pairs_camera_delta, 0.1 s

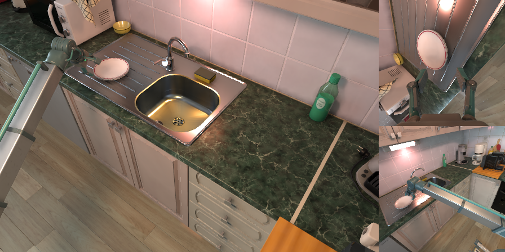R -462 -283 1354, 15 14 98, -21 97 -11, 64. Base. Camera 959, 0 -67 -74

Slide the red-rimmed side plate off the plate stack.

position x=+2 y=+31 z=+43 grip=-40 | base forward=+0 left=+0 turn_left=+0.0
